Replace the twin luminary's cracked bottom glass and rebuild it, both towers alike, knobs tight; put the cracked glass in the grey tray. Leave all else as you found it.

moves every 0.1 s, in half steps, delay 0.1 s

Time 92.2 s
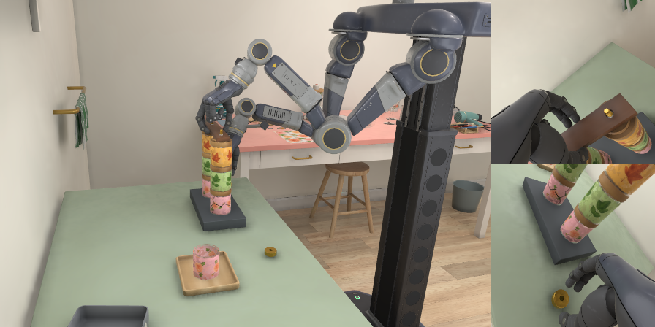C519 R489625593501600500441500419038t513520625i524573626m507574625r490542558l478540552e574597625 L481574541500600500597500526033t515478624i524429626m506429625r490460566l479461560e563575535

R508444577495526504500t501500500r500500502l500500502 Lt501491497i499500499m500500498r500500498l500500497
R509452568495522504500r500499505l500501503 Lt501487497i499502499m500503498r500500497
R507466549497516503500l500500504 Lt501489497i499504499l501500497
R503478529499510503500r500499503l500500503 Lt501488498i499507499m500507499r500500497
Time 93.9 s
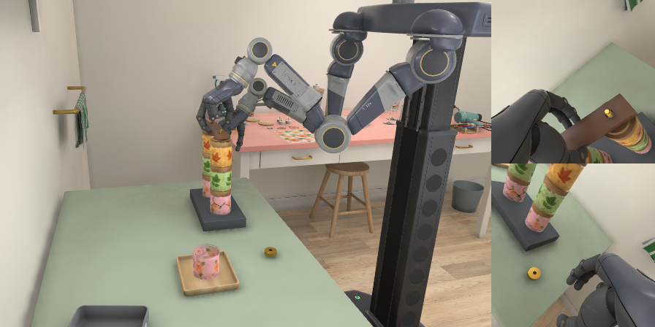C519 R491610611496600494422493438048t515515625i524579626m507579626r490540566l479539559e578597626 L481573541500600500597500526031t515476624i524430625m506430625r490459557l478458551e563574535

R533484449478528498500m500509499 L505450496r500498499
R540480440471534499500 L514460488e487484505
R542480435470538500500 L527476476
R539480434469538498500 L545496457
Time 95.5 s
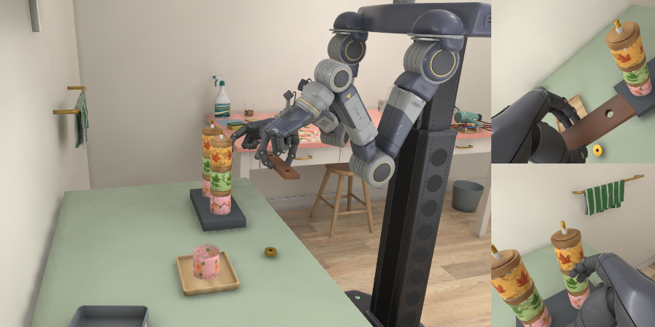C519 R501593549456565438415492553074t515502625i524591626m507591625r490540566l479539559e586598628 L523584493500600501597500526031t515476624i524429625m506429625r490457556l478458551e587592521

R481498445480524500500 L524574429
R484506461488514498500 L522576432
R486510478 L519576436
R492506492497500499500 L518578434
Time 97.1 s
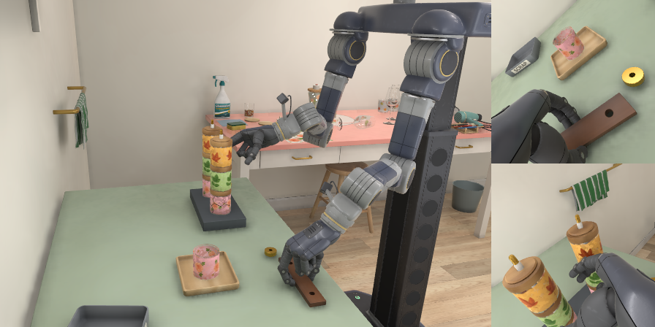C519 R495594538446557438425500566074t515502625i524591626m507591625r490540566l479539559e568595619 L533635453500600500596500526031t515476624i524429625m506429625r490457556l478458551e602596519

hold
hold
R501500502
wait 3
R497504497 Lt500493499i500503500m500503500
R491512493 L503504503500498500500t500499500i500500501m500501500
R483518485 L503502503t500502500i500498500m500499500
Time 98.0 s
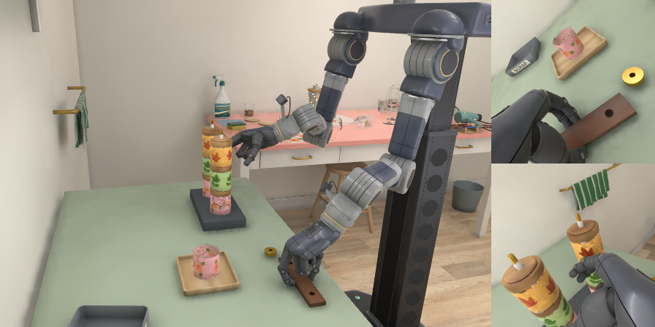C519 R495595537446557438425500566074t515502625i524591626m507591625r490540566l479539559e568595619 L533635453500600500596500527032t515476624i524429625m506429625r490457556l478458551e602596519

R477524477500502500500 L503500503500502500500t501500500i500500499m500500499
R476526473 L501492502t500501500i500498500m500499500
R478524474t500503500i500498500m500497500 L501480502t500502500i500497500m500497500
R482520477 L501462502t500509500i500491500m500491500r500502504l500501501
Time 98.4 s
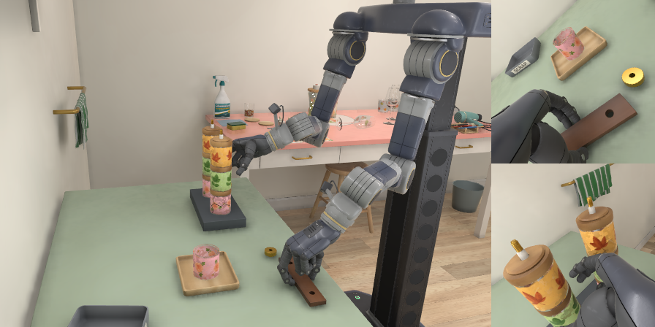C519 R489600532446557439425500566074t515502625i524591626m507591625r490540566l479539559e564594616 L533634453500600500597500526035t515478624i524427625m506428625r490457556l478458551e602596519

R484516483t501514500i499493500m499493499r500501498l500500498 L503448503i500494500m500493500r500501503l500502505
R489512489t500501500i499500500m500499500r500501500l500500501e482492492 L503442503t500506500i500496500r500502507l500501504
R495508493t501510500i499494500m500494500r500500498l500500499 L501444502r500501504l500501502
R497502497t500500499i500497500m500497501r500500501l500500501 L501456502r500500504l500500502
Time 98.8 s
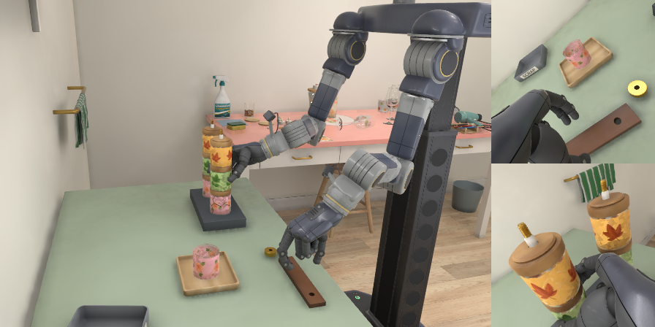C519 R486604528446557439425500566063t515509625i523587626m506586625r490541565l479539559e560592613 L533623453500600500597500526050t515486624i524421625m506421625r490459561l478460555e600596518

Rt500509500i501489500m500489501 L501472502r500500502
Rt500496500i501489500m500488500r500500501 L501486502r500500502
Ri500492500m500500499 Lr500500502l501500502
Rt501515498i499498499m500497498r500500499l500500499 Lr500500502
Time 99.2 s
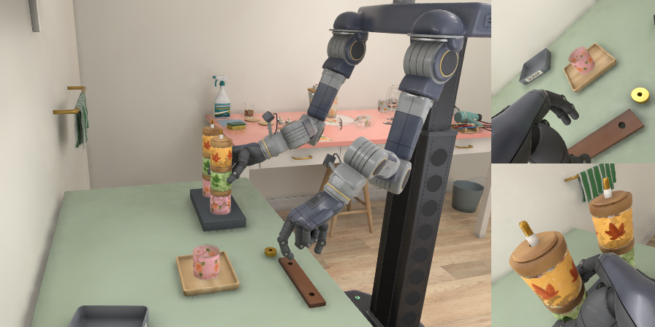C519 R486604527446557439425500566054t515508625i524577626m506578626r490541566l478539559e559591613 L533618453500600500597500526051t515487624i524420625m506421625r490459564l478460557e598595517

Rt502531495i499495499m500493498r500500497l501500497 Lr500501501
Rt502538491i499489497m499486496 Ll500500501
Rt502533492i499485497m499484495r500500497l501501497 Ll500501501
Rt503534492i498482497m499480495r500500497 L500498504
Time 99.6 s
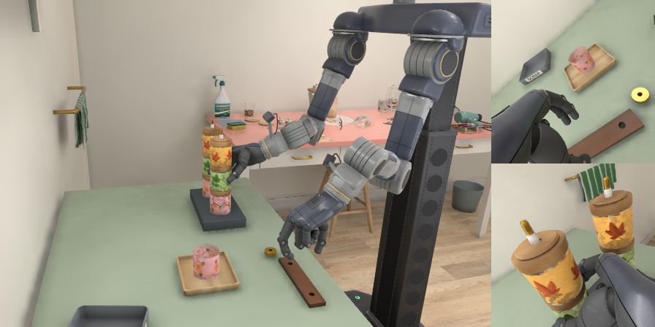C519 R486604527446557439425500566051t515514624i524580625m506580625r490540563l479539557e559591613 L533618453500600500597500526051t515487624i524420625m506421625r490460566l479460559e598595517

R500498506l500500498
Rm500481495r500500497l500500498 L500498504
hold
Rt502535491i499484497r500501497l500501498
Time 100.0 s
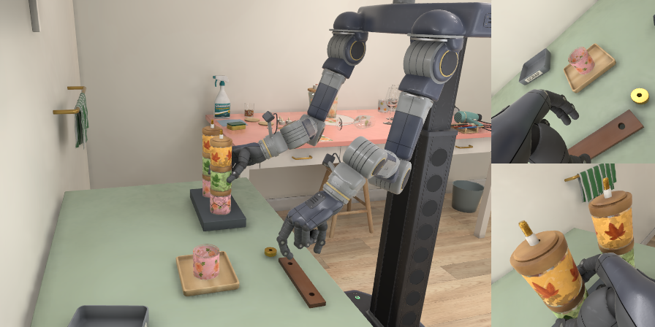C519 R486604528446557439425500566051t515513625i523578625m506579625r490540560l479540554e559591613 L533618454500600500597500526051t515487624i524420625m506421625r490460566l479461559e598595517

hold
R502494504
R502486504r500501498l500501498
R503470501 L501498508501498502500t500508500i500491500m500491500
R503454501 L496494517502494504500t500515500i500484500m500484500
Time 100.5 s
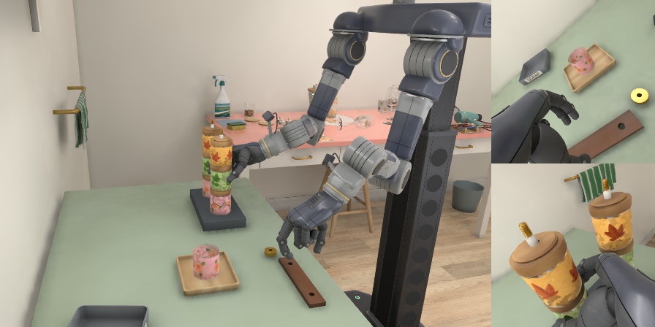C519 R486603528446558439425500566051t515513625i524578625m506579625r490541557l478541552e559591613 L533618454500600500597500526051t515487624i524420625m506421625r490460566l479461559e598595517

R503440503r499501499 L490490532506486508500
R503422501 L481486553510476513500
R501408502 L473482570513468516500
R502404504 L469478580516464517500
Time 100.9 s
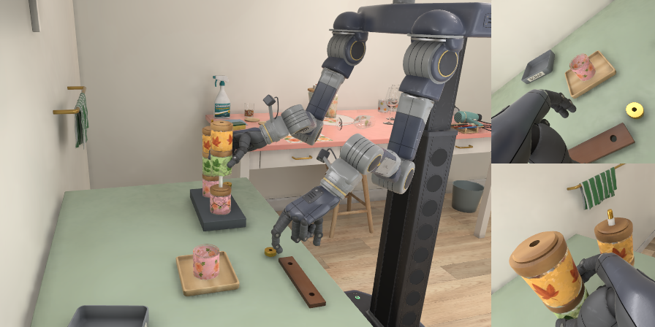C519 R486591528446558439425500566051t515513625i524578625m506579625r490543556l478542551e556590610 L530617461494600504593504537080t515501624i524405625m506405625r490460566l479461559e603597521

R502406504e461472475 L468478585517462519500
R501406502 L468480585517460519500
R501410502 L466480586517460519500
R503422501 L466478586517460521500
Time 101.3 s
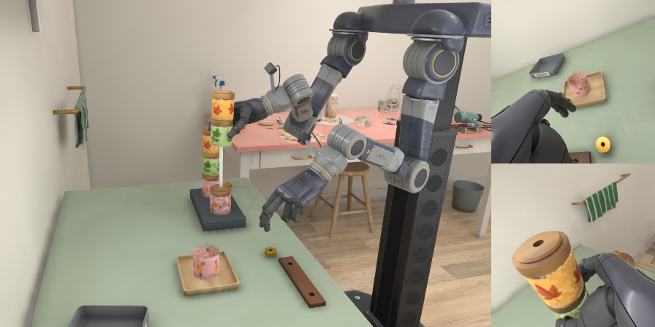C519 R486570528446557439425500566051t515513625i524578625m506579625r490543556l478542551e549584605 L522612479478597512578510562082t515502624i524405625m506405625r490460566l479461559e614598526

R502442510 L466478586517460521500
R501462523500502500500 L466480586519460520500
R498478542500504500500 L467480587519460520500
R496490562498506501500 L467480587517460519500
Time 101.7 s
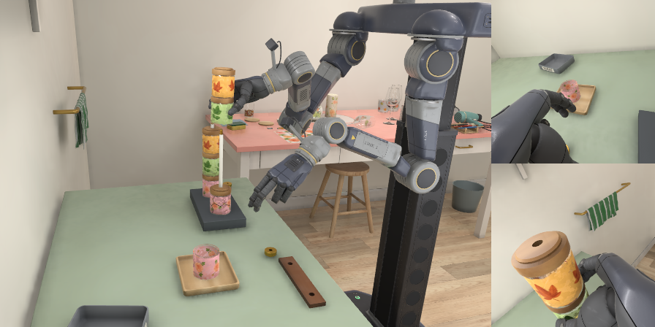C519 R486557530446558439425500567051t515513625i524578625m506579625r490543556l478542551e544580601 L514607498460590515554511583082t515502624i524405625m506405625r490460566l479461559e620598525

R496496578498508501500e508520540 L466480586517460519500
R495498587500510500500e510520544 L466480586517460519500
R495498591500510500500e516522543 L467486577516464517500
R495498591500510500500e520522542 L467498561512472514500
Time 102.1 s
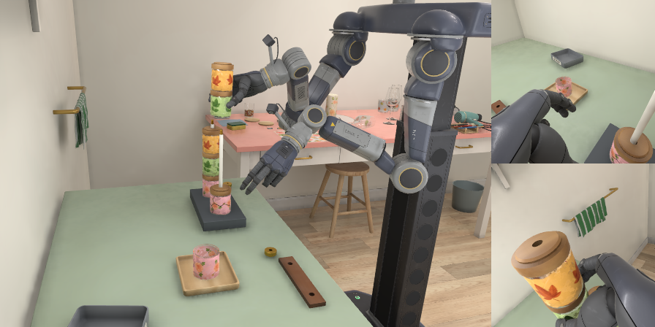C519 R484556546442557442429500571051t515513625i524578625m506579625r490543556l478542551e546583608 L505603516443582511526505596082t515502624i524405625m506405625r490460566l479461559e612598525

R497496590500510500500 L471508540508482510500
R497496590500510500500 L480514519
R496496588501510502500 L489514505503498501500
R496496588501510502500
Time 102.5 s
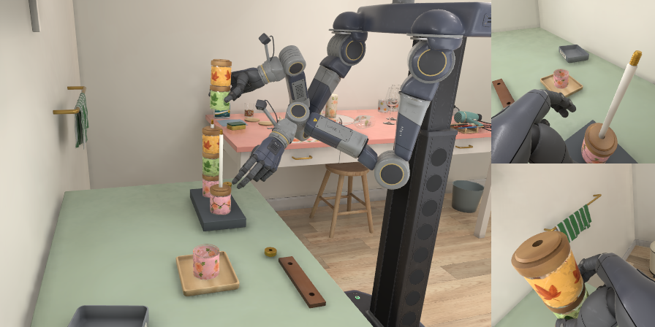C519 R482556566438557446435501576051t515513625i524578625m506579625r490543556l478542551e551588617 L499604526436577507511501599082t515502624i524405625m506405625r490460566l479461559e604597528

R496496588500510500500
R496498588500510500500
R496498580500510500500
R496498569502508499500t504535491e513506521
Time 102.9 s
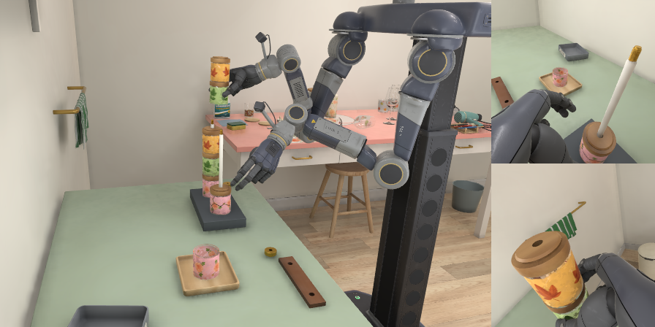C519 R481556586434557451440500580051t515513625i524578625m506579625r490543556l478542551e558592624 L498605526436577507511500599082t515502624i524405625m506405625r490460566l479461559e603597528

R497496551502506499500e508504518
R501496532500504500500e506502510
R502496516e504502505
R502498506500502500500e499504503
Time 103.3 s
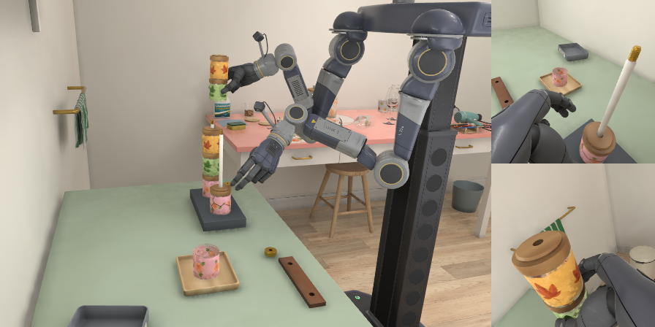C519 R480556598432558454444500583051t515513625i524578625m506579625r490543556l478542551e561593627 L498605526436577507511500599082t515502624i524405625m506405625r490460566l479461559e603596528

R503498501
hold
hold
hold
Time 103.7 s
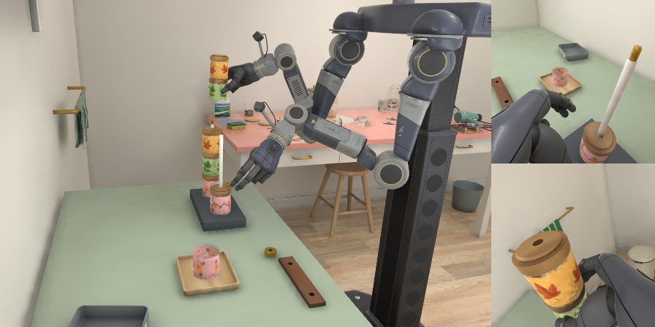C519 R480556599432558455445501583051t516513625i524578625m506579625r490543556l478542551e560593627 L498605526436577507511500599082t515502624i524405625m506405625r490460566l479461559e603597528

hold
R505498496 L504498498
hold
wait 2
L497506499
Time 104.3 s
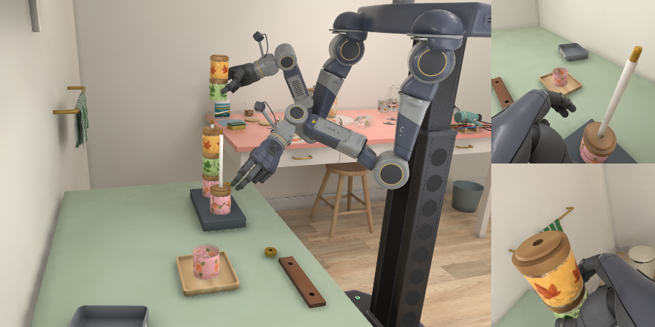C519 R480556598432558455445501583051t516513625i524578625m506579625r490543556l478542551e560593627 L498605526436577507511500599082t515502624i524405625m506405625r490460566l479461559e603597528

L490516498
L480526500
L474534500500498500500
L472538501
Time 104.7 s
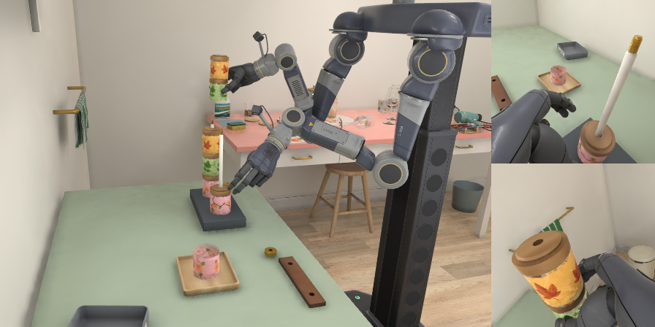C519 R480556598432558455445501583051t516513625i524578625m506579625r490543556l478542551e560593627 L495608526436577507511500599082t515502624i524405625m506405625r490460566l479461559e602596528

L471536503t500495500i500505500m500505500e484496513
L475532502i500506500
L479524502t500495500i500506500m500505500
L487518501t500497500i500502500m500502500
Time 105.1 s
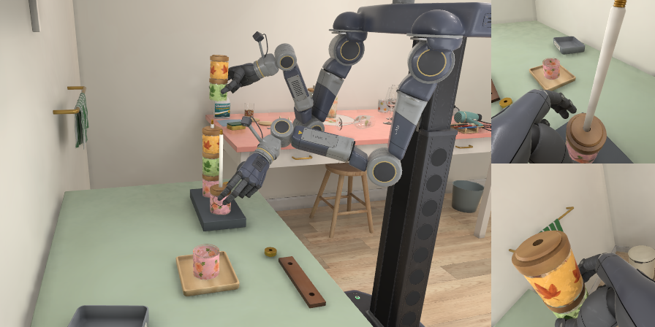C519 R480556598432558455445501583051t516513625i524578625m506579625r490543556l478542551e560593627 L489616526436577507510500599076t515499624i524407625m506407625r490460566l479461559e599596531

L492512501t500491500i500504500m500505500r500500499l500500499
Lt500497500i500502500m500502500r499500500l501500500
L500500500t500501500i500500501r500500501
L502498499t500497500i500505500m500504500r500500501l500500501
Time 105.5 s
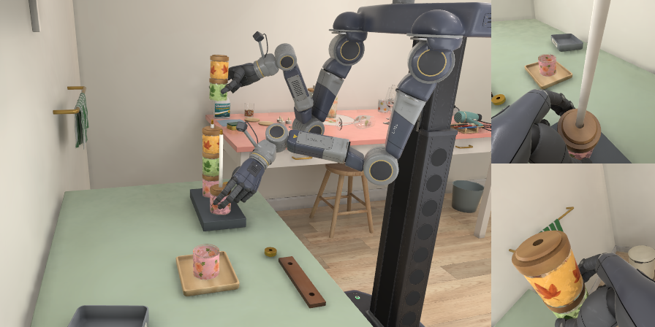C519 R480556598432558455445501583051t516513625i524578625m506579625r490543556l478542551e560593627 L486620526436577507510500599063t515491624i524413625m506413625r490460565l479461559e597595531

Lt500489500i500512500m500512500
Lm500512500
Lt500499500
Lt500494500i499501500m500500499r500500499l500500499
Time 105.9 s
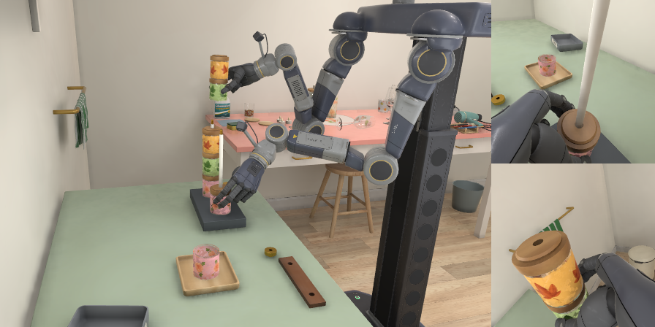C519 R480556598432558455445501583051t516513625i524578625m506579625r490543556l478542551e560593627 L486620526436577507510500599053t515488625i524420626m506420625r490460566l479461560e597595531

Lt501486499i499503500m500502499r500500497l501500497
Rt502535491 Lt501480497i499505499m500504498
Lt501483498i499507499m500506499r500500497l501499497
Lt501482497i499511498m500510498r500500497l501499497
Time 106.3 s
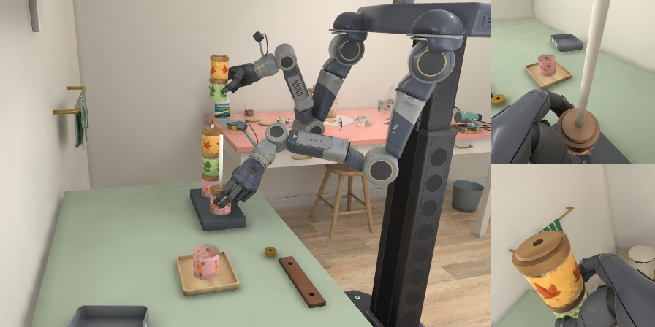C519 R480556598432558455445501583051t515513625i524578625m506579625r490543556l478542551e560593627 L486620527436577507510500599052t515487625i524420626m506419625r490460564l479461557e597595531

Lr500500497
Lr500500497l500500498
Li499510499r500500497l500500498
L502488499
L502474499r500499498l500499498
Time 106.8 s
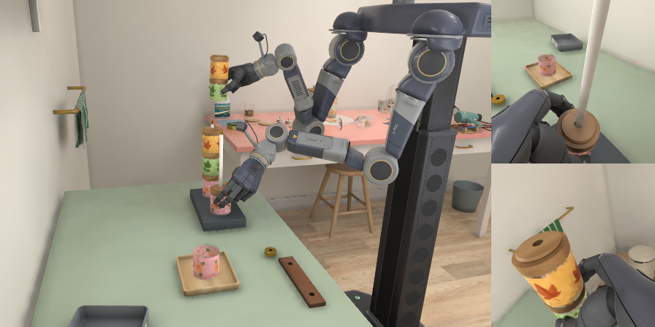C519 R480556598432558455445501583051t515513625i524578625m506579625r490543556l478542551e560593627 L486620526436577507510500599051t515487624i524420625m506420625r491460559l479460553e597595531

L502454499
L504436500
L503418501r499499499l500499499
L502406499
